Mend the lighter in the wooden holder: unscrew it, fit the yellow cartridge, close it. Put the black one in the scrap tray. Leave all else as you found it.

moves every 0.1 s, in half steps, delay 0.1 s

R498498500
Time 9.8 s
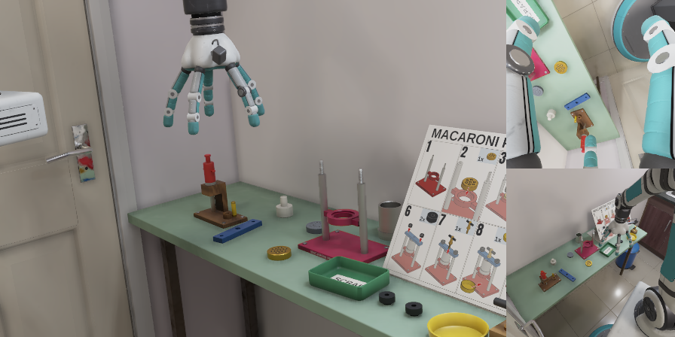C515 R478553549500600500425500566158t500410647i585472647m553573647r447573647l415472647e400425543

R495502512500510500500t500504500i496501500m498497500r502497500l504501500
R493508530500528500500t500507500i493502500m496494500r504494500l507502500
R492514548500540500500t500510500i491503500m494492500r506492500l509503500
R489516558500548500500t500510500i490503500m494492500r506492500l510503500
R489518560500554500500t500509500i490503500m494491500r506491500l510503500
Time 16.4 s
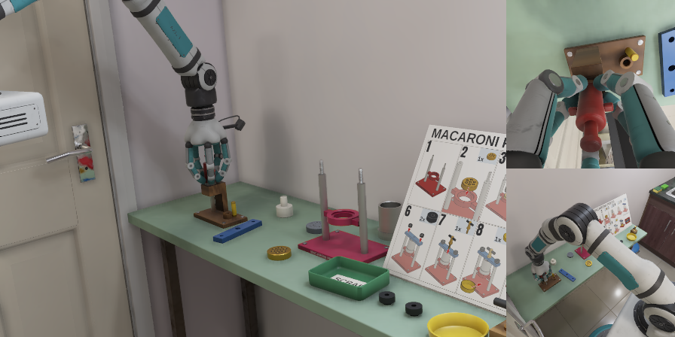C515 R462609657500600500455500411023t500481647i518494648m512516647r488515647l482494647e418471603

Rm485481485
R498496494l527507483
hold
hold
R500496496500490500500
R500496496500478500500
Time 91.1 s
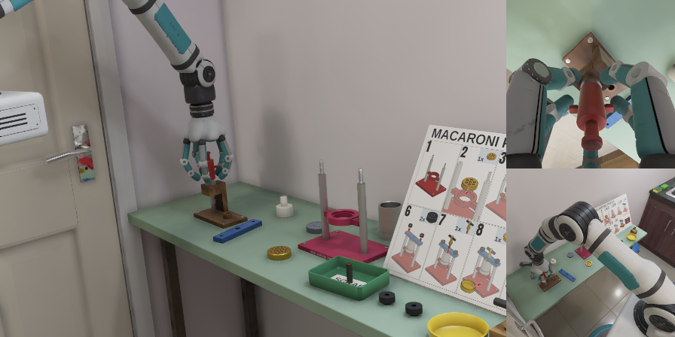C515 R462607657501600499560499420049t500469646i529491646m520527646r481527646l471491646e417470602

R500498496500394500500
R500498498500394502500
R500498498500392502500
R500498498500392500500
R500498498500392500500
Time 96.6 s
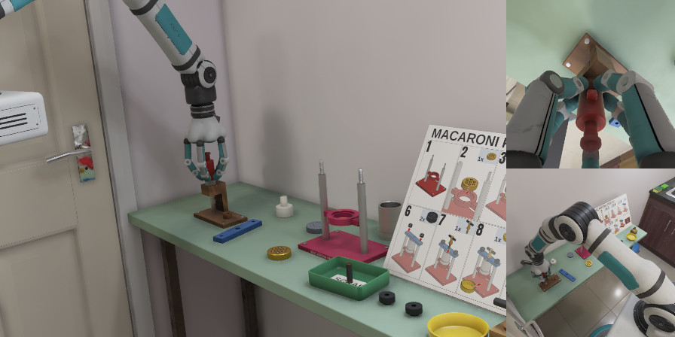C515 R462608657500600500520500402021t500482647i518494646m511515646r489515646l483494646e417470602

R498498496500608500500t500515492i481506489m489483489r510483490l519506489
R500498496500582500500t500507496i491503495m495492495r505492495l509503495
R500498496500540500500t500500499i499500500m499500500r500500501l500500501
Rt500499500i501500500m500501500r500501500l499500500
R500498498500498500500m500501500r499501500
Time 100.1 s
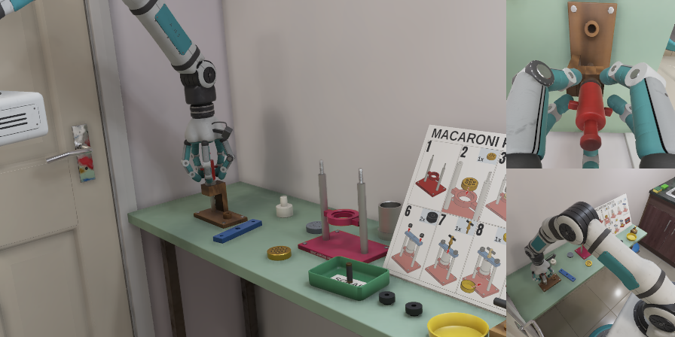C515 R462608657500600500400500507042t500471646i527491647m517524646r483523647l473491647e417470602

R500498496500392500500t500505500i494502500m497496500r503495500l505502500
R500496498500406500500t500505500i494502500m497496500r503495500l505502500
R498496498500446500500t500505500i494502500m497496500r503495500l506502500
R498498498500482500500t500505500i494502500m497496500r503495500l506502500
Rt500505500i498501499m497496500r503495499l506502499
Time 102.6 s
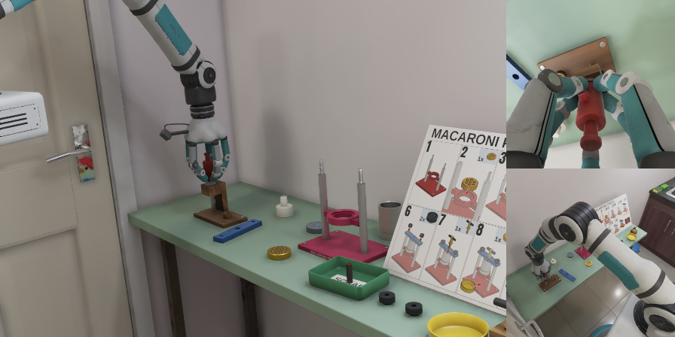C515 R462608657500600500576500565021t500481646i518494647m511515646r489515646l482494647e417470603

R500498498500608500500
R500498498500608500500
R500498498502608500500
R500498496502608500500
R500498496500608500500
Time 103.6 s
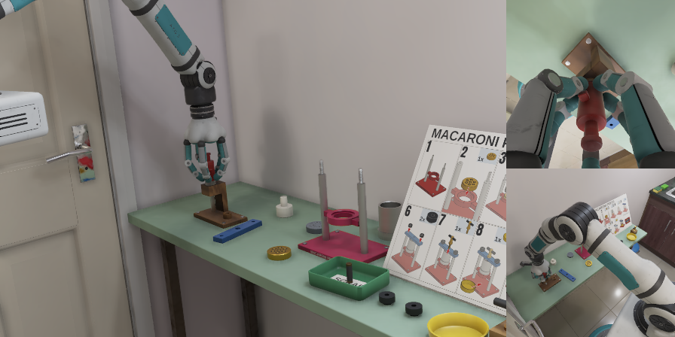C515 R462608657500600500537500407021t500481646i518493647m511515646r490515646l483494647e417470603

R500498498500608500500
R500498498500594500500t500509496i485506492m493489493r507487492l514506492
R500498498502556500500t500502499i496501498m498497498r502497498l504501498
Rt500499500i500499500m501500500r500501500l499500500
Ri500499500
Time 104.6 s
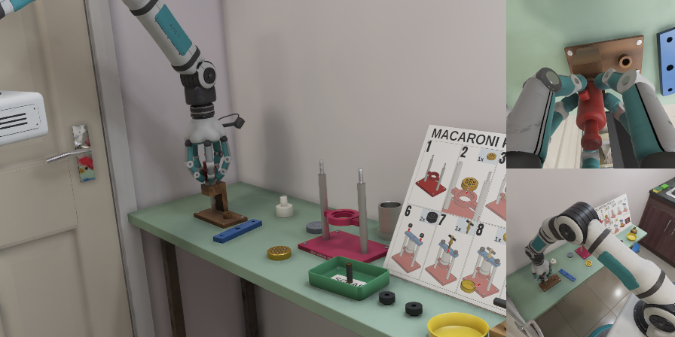C515 R462608657500600500458500409027t500479646i521493647m513517646r488517647l480493647e417470603

R500498496500396500500t500494501i507498500r495506501l493498501
R500498496500392500500i503499500r498503501l497499501
R500498498500392500500
R500498498500392500500
R500498498500392500500
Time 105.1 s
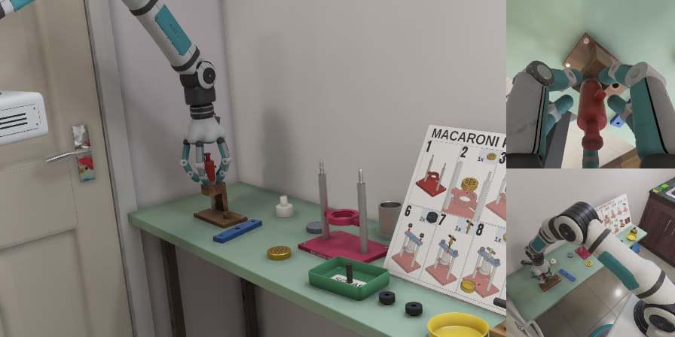C515 R462608657500600500546500411044t500470647i529490647m518524646r482525647l471491647e417470603

R500498496500392500500
R500498498500392500500
R500498498500394500500
R500498498500394500500
R500498496500392500500
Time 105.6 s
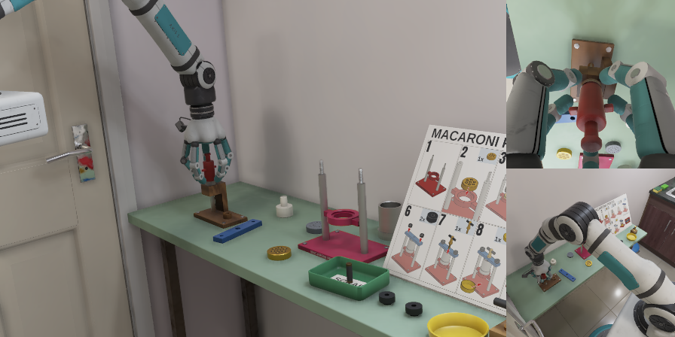C515 R462608657500600500600500500044t500470647i529490647m518524646r483525647l471491647e417470603

R500498496500392500500
R500498498498392500500
R500498498498392500500
R500498498500392500500
R500498496500394500500
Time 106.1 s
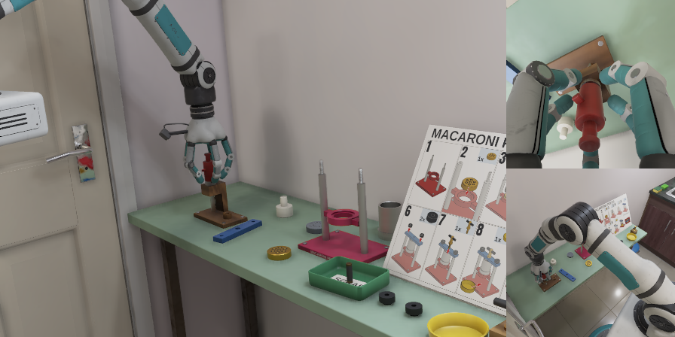C515 R462608657500600500562500579044t500470647i529490647m518524646r483525647l471491647e417470603

R500498496500394500500
R500498498500392500500
R500498498500392500500
R500498498500392500500
R500498498500392500500
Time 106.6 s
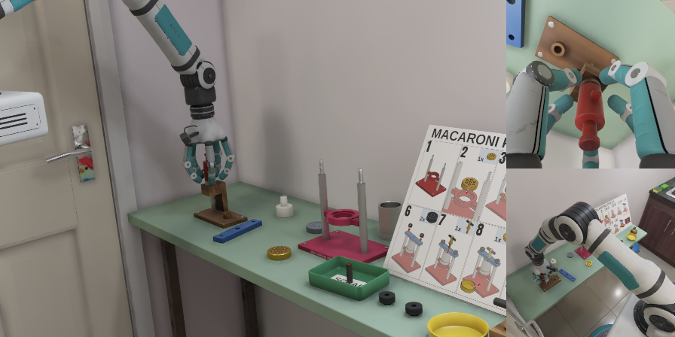C515 R462608657500600500468500595044t500470647i529490647m518524646r483525647l471491647e417470603

R500498498500394500500
R500498496500394500500
R500498496500392500500t500502500i498501500r501498500l502501500
R500498498500392500500t500505500i495502500m498497501r503495500l506502500
R498498498500392500500t500505500
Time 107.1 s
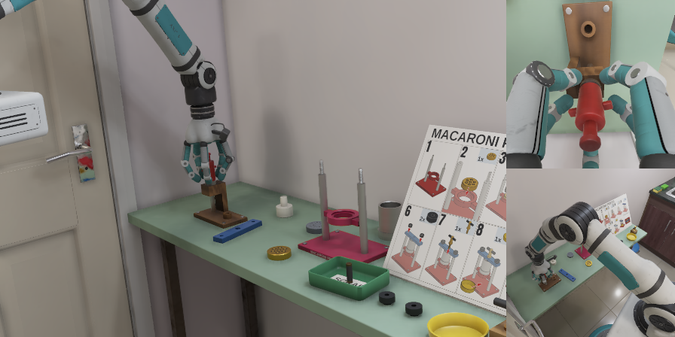C515 R462608657500600500403500525043t500471647i529490647m518524646r483524647l471491647e418470602

R498498498500392500500t500505500i495502500m497496500r503495500l506502500
R500496498500396500500t500505500i495502500m496495500r503495500l506502500
R500498498500428500500t500505500i495502500m496495500r503495500l506502500
R500498496t500505500i495502500m497496500r504495500l506502500
Rt500505500i495502500m496495500r504495500l506502500
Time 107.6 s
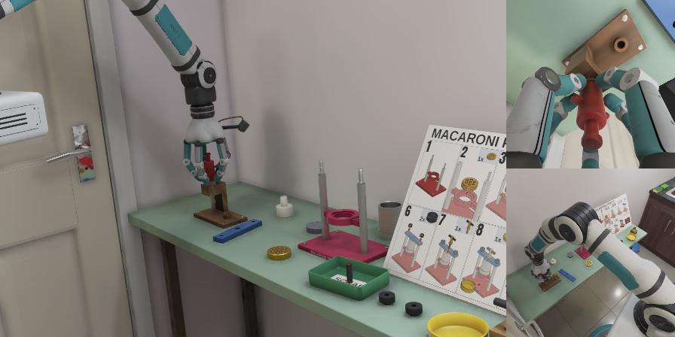C515 R462608657500600500420500440028t500479647i522493647m514519647r487517647l480493647e417471603

R500498496500500500500t500500499i499500499m496495499r503497499l502500499
R500498496500502500500t500503499i497501499m498498499r503497498l505501498
R500500496500522500500t500509495i489503494m494491494r507490493l513504493
R500498498500550500500t500515493i481506490m490486490r512484489l520507488
R500498496500578500500t500517491i478507487m487482487r514481486l524508485
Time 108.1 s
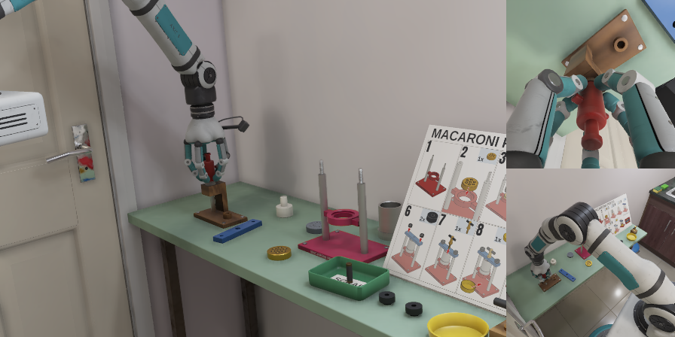C515 R462608657500600500415500447022t500480647i519494647m511516647r489515647l482494648e417471603

R500498496502596498500
R500498496502606498500l523506486
R498498496500608500500l523505486
R500498496500608500500i479508487r513481486
R498498496500608500500
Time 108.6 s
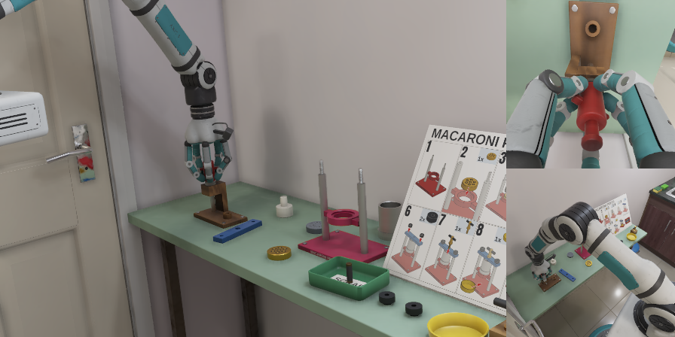C515 R462608657500600500406500535021t500481647i518494647m511515647r490515647l482495647e418470603

R498498496500608500500
R498498496500608500500
R498498496500608500500
R498498498500608500500
R498498498500608500500
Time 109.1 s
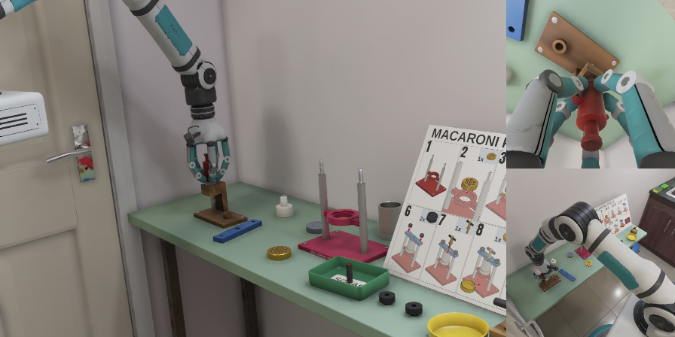C515 R462608657500600500478500598021t500481646i518494646m511516647r489515647l482495647e418470602

R498498498500608500500
R498498496500608500500
R498498498500608500500
R498498498500610500500m489482487r512481486l523504486
R500498498500610500500
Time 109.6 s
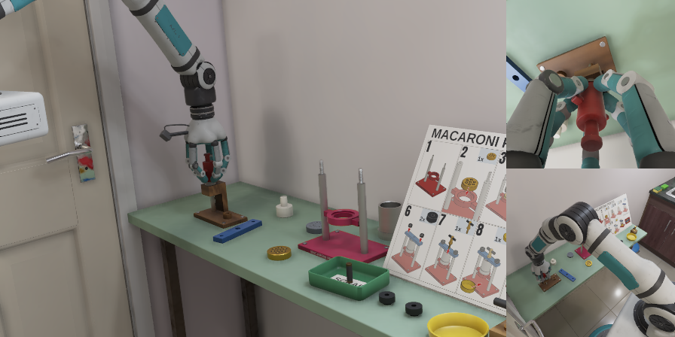C515 R462608657501600500570499571021t500481646i518494646m511516647r489515647l482495647e417470603

R500498498500608502500
R500498498500608502500
R500498498500608500500
R498498498500608500500
R498498498502608500500
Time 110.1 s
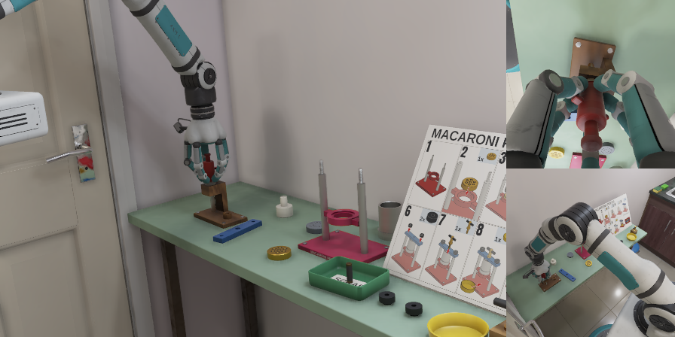C515 R462608657500600499598499479021t500481646i519494646m511516646r489514647l483495647e417471603

R500498498502608500500
R500498498500608500500
R500498498500608500500
R500498498502608500500
R500498496502608500500
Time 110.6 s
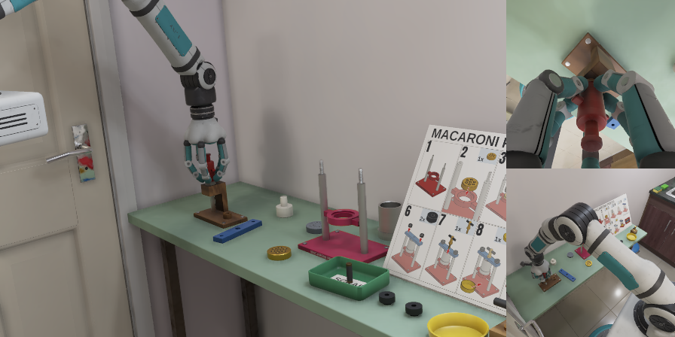C515 R462608657500600499535499406021t500481646i519494646m511516646r489514647l483495647e417471603

R500498496500608500500
R500498498500606500500t500513493i482507490m491484490r510484490l520504489
R500498498500574500500t500506497i492503496m496493496r504493496l509502496
R500498498502532500500t500499500i500501500m499500500r499500500l499500500
Ri501500500m500501500
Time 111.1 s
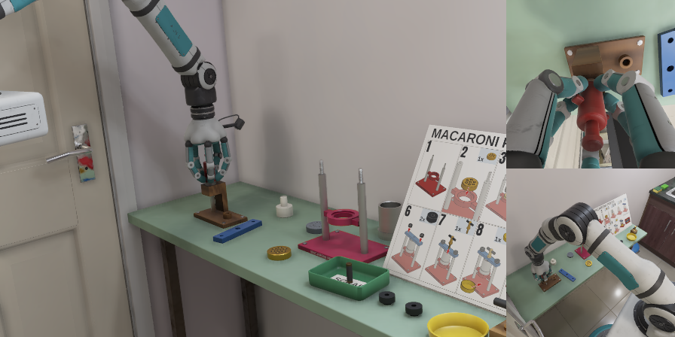C515 R462608657500600500455500411022t500481647i519494647m511516647r489515647l482495647e418471603

R500498496500498500500t500499500r500500499
Ri501500499m501500499r500500499l500499499
R498498498500496500500t500498499i502499499m501501499r499501499l499499499
R498498498500464500500t500494499i506498499m504505499r496506499l494497499
R500498498500422500500t500489499i510497500m506508500r494508500l490497499
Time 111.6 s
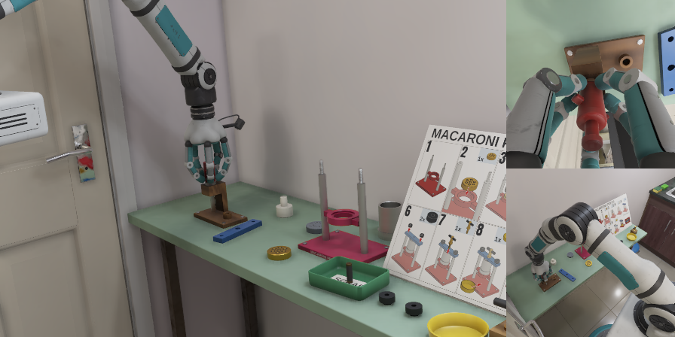C515 R462608657500600500464500407028t500477646i522493646m513518646r487517646l479493647e418471603

R500498496500400500500t500492500i507498500m505506500l492497500
R500498496500394500500t500496501m503503501r497504501
R500498498500392500500r499502500
R500498498500392500500
R500498498500392500500
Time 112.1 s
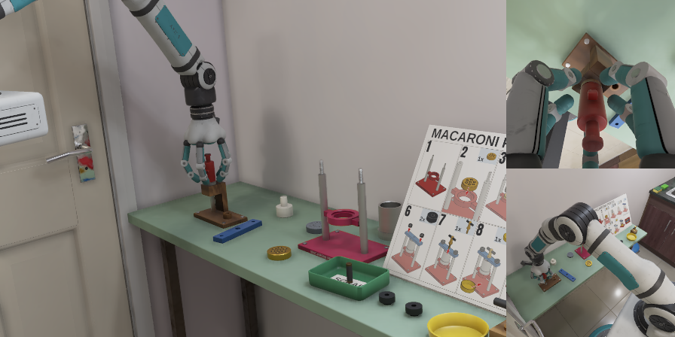C515 R462608657500600499548499412044t500469647i529491646m518524647r482524647l472490647e417471603

R500496496500392500500
R500498496500392500500
R500498498500394500500
R500498498500394502500
R500498498500392502500
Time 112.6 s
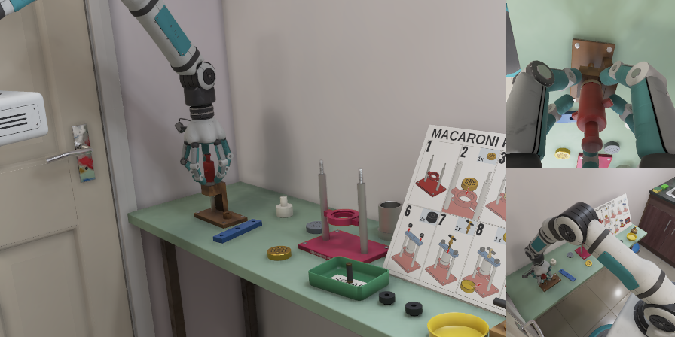C515 R462608657501600500600499492044t500470647i529491646m518524647r482524646l472490647e417471603

R500498496500392500500
R500498496500392500500
R500498498500392500500
R500498498500394500500
R500498498500394500500
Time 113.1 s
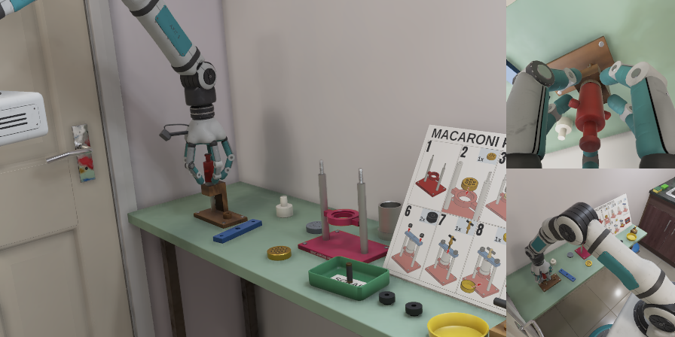C515 R462608657500600500560500580044t500470647i529491646m518524647r482524646l472490647e418471603

R500498498500392500500
R500498498500392500500
R500498496500392500500
R500498496500392500500
R500498498500392500500
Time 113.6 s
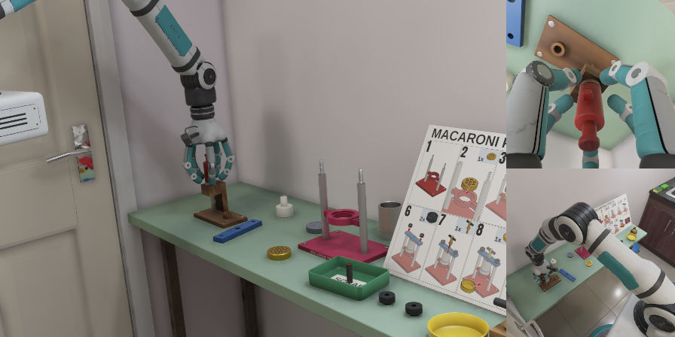C515 R462608656500600500466500594044t500470647i529491646m518524647r482524646l472490647e418471603

R500498498500394500500
R498498498500394500500
R498498498500392500500t500501500
R500498498500392500500t500505500i497501501m497497500r502497500l504502500
R500498496500392500500t500506500i496501501m497496500r503496500l505502500
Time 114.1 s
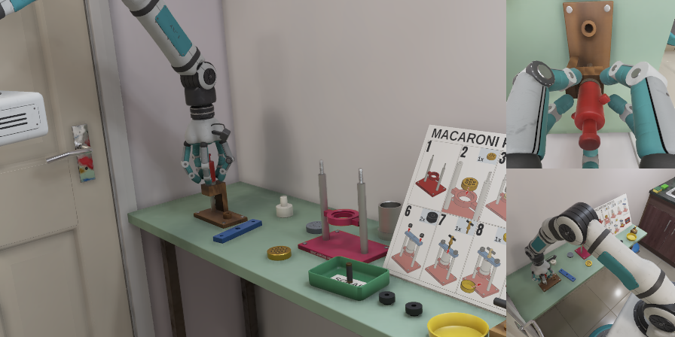C515 R462608657500600500403500523044t500470647i529491646m518524647r482524646l472490647e418471603

R500498496500392500500t500506500i496501500m497496500
R500498498500392500500t500506500i494502500m497495500r503496500l505502500
R500498498500414500500t500506500i494502500m497495500r503496500l505502500
R500498498500454500500t500506500m497495500r503496500l505502500
Rt500502500i494502500m496495500r503496500l505502500
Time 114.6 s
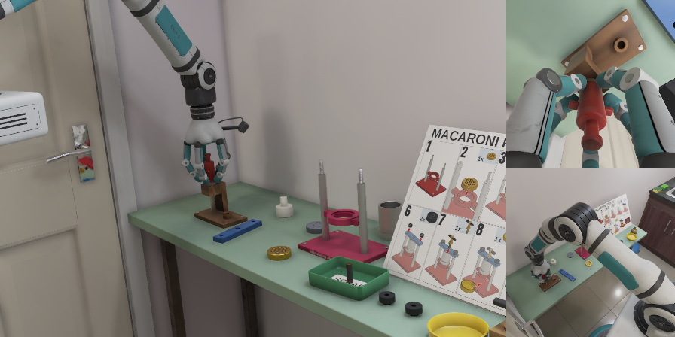C515 R462608657500600500420500440028t500479647i522493647m513518647r486519647l479493647e418471603

Rt500500499i494502500m499499500r503496500l505502500
Ri494502500r503496500l501500500
R500498496502514500500t500504498i496501498m497495498r502498499l504501498
R500498496502540500500t500511496i488504493m492488493r506492494l512504493
R500500498500566500500t500516493i481507487m487483488r511485489l520506488
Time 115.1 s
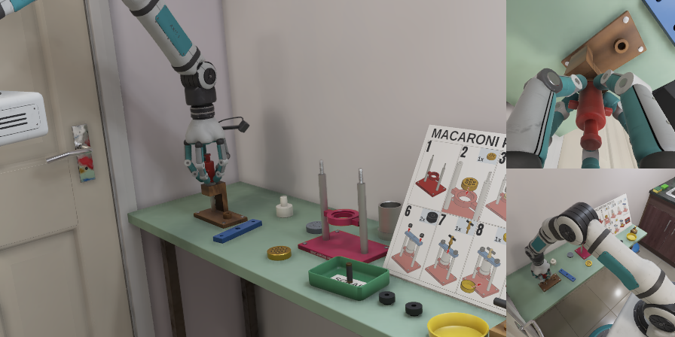C515 R462608657500600500417500444024t500480647i519493648m512516648r488516647l481494647e418471603

R498498498500590500500t500517491i478508486m486481486r512483487l523506486
R498498498500604500500
R498498498500608500500i480508487
R500498498500608500500r511483488
R500498498500608500500
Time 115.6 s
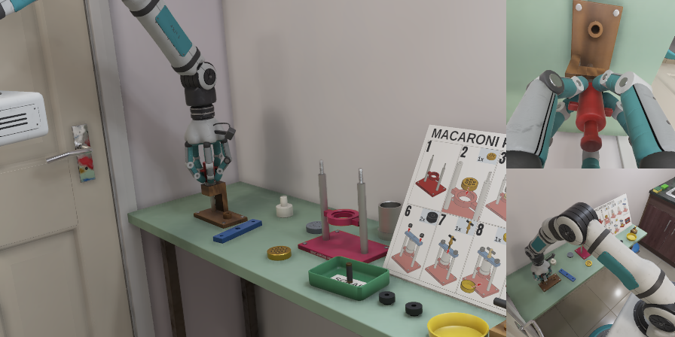C515 R462609657500600500404500527021t500482647i517494647m511515647r489515646l482495647e418471603

R500498498500608500500
R500498498502608500500
R500498498502608500500i480509487l522504487
R500498496500608500500
R500498498500608500500
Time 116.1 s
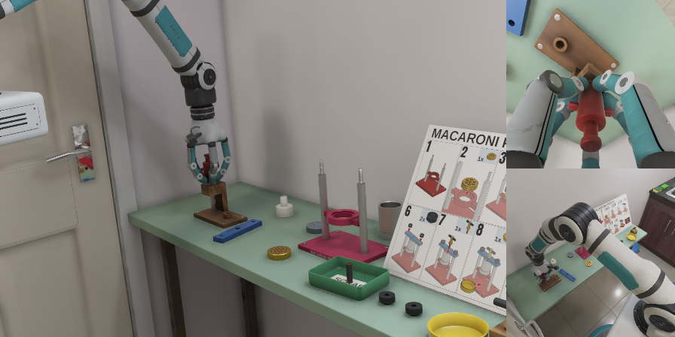C515 R462609657500600500471500596021t500482647i517494647m511515647r489515646l482495647e418471603

R500498498500608500500
R500498498500608500500
R500498496502608500500
R500498496502608500500
R500498496500608500500i480509487l523503487
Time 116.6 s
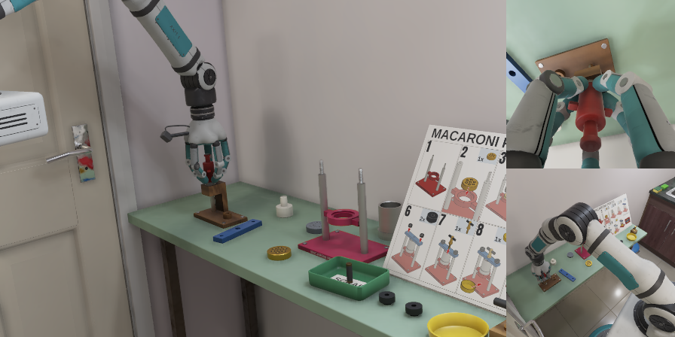C515 R462609657500600500565500576021t500482647i517494647m511516647r489515646l482495647e418471603

R500498498500608500500
R500498498500608500500
R500498496500610500500
R500498496500610500500
R500498496500608500500
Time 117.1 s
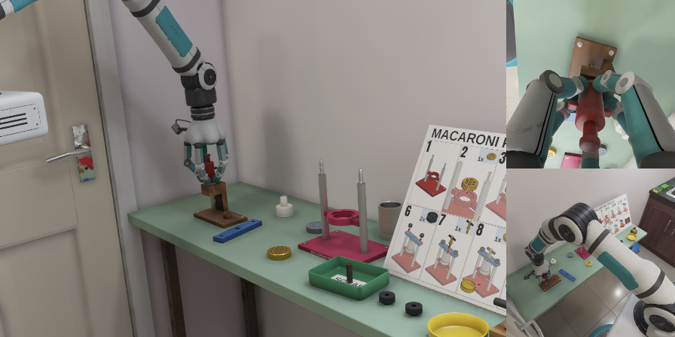C515 R462609657500600500599500486021t500482647i517494647m511516647r489515646l482495647e418471603

R500498496500608500500
R498498496500608498500
R498498496500608498500
R500498498502608500500
R500498498502608500500
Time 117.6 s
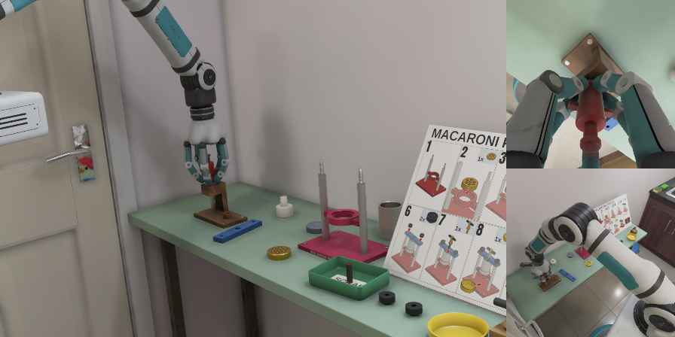C515 R462609657500600500542500409021t500482647i518494647m511516647r489515646l482495647e417471603

R500498496500608500500
R500498498500608500500
R498498498500588500500t500509496i488506493m493489494r506490494l513502493
R498498498500548500500t500501500i499501500m499499500r501499500l501500500
Rt500499500i501500500m500501500r500501500l499500500
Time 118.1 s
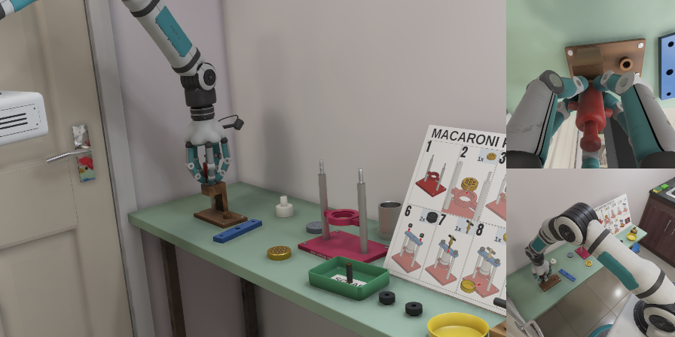C515 R462609657500600500456500410022t500481647i518494647m511516647r489515646l482495647e418471603

R500498496500500500500
Rt500499499i500500499m500500499r499500499l500500499
Ri501500499m500501499r499500499l499499499
R500498498500480500500t500496499i504499499m503504499r497503499l496498499
R500498498500438500500t500492499i509498499m505507499r495507500l492497499
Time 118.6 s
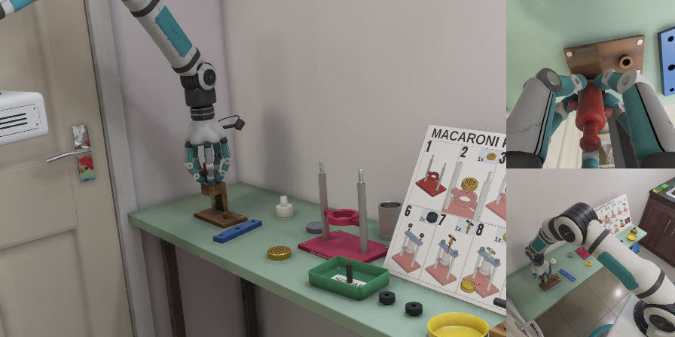C515 R462609657500600500456500410026t500479647i520493647m512517647r487517646l479494647e418471603

R500498498500406500500t500490500i509497500m506507500r495508501l492497500
R500498498500394500500t500494501r497505501
R500498498500392500500i503499501
R500498496500392500500m501500500
R500496496500392500500
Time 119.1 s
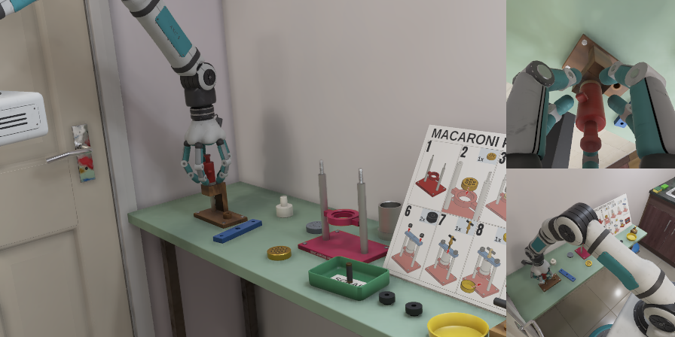C515 R462609657501600500550500413044t500470647i529490647m518525647r483524646l471491646e418471603

R500496498500394500500
R500498498500394500500
R500498498500392500500
R500498496500392500500
R500498498500392500500
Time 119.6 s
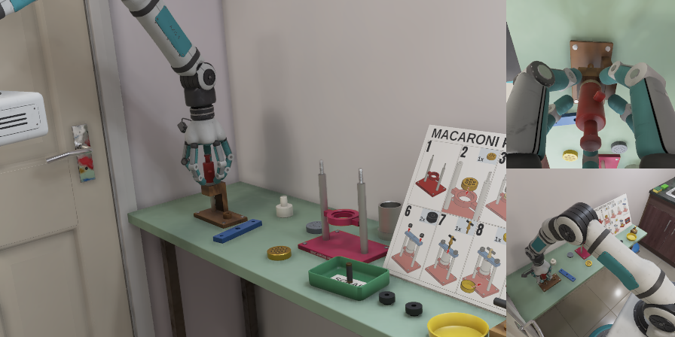C515 R462609657501600500599499485044t500470647i529491647m518524647r483524646l471491646e418471603

R500498498498392500500
R500498498498392500500
R500498498500394500500
R500498496500394502500
R500498496500392500500
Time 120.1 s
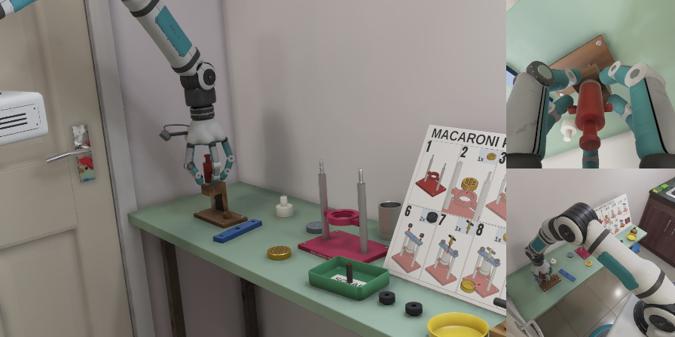C515 R462609657501600500567500574044t500470647i529491647m518524647r483524646l471491646e418471603

R500498498500392500500
R498498498500392500500
R498498498500392500500t500505499i496501499m498498500r502497500l503501500
R500498498500394500500t500506499i494502499m497496500r503496500l504501500
R500498498500394500500t500506500l504501500
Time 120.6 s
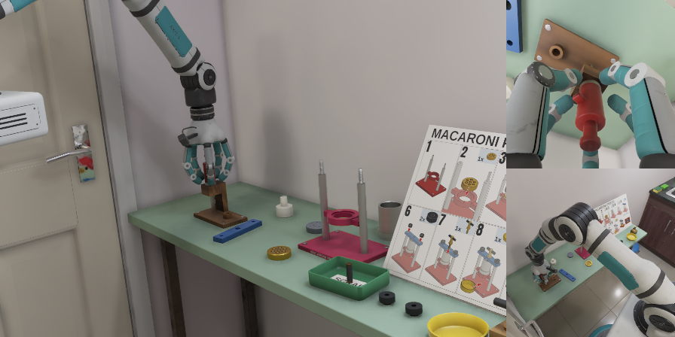C515 R462609657500600500474500596041t500472647i528491647m517523647r483523647l472491646e418471603

R500498496500392500500t500505500i495502500m497496500r503496500l504501500
R500498496500408500500t500505500i496501500m497496500r503496500l504501500
R500498496500450500500t500505500i496501500m497496500r503496500l504501500
Rt500505500i496501500m497496500r503496500l505501500
Rt500505500i496502500m497496500r503496500l505501500
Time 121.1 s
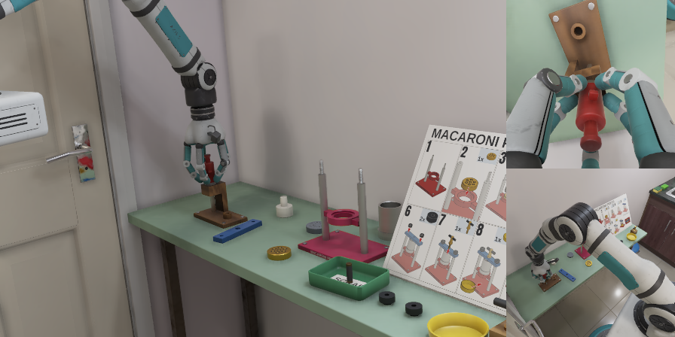C515 R462609657500600500417500555026t500480647i521493646m513518647r487517647l478493647e418471603

R500498498500500500500t500499500i496502500m497496500r500500499l505502500
Rt500499499i500501500m499500499r500500499l505502500
Rt500507497i493502497m495494496r506492496l506502497
R500500498500510500500t500513494i486505492m490487491r511486492l514505491
R498498498500536500500t500518491i479507487m486481487r514480487l521507486
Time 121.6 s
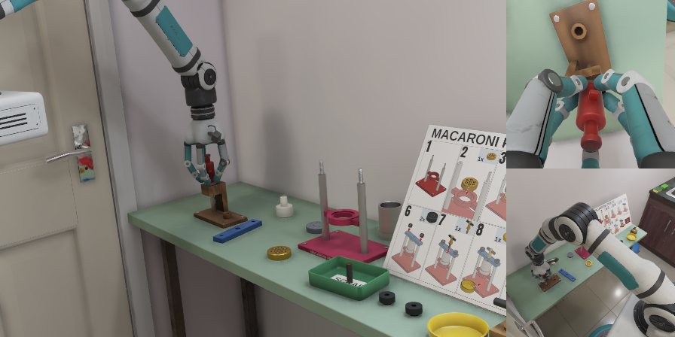C515 R462609657500600500417500556023t500481647i519494647m512516647r488516647l481494647e418471603

R498498498500564500500l520507487
R498498498500588500500l519507488
R500498498500602500500
R500498498500606500500i481508488
R500498498500606500500
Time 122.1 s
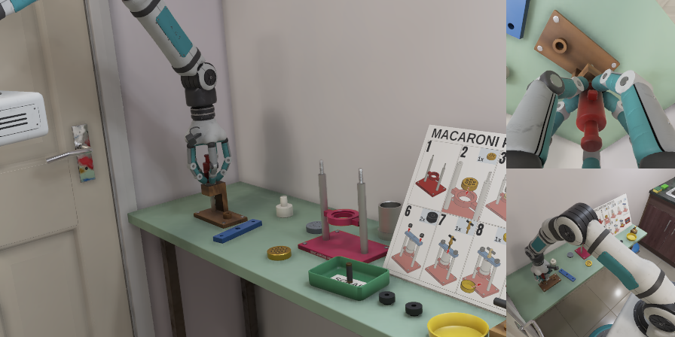C515 R462609657500600500474500597021t500482647i517493646m512514646r490516647l482495646e418471603

R498498498502608498500i481510488m485484487r510479487l519504489
R498498498502608498500
R498498498500608500500i482513488m481487488r505476487l519498490
R498498498500598500500i484516488m478490488r503475487l519493490
R498496500500572500500i486520488m475493488r499473487l520488490
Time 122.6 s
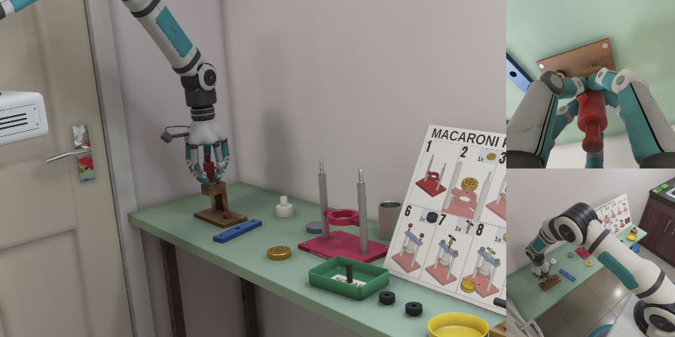C515 R462609656500600500565500576022t500483646i514487645m519508645r498519645l483503645e418471603

R500498498500482500500t501516491i489523489m472496489r496472487l520483491
Rt501516491i492524490m472499489r495470487l522482490
hold
hold
Rt501517490l525488488
R502498496500500500500t501512494i491512493m484494492r503480490l518496491
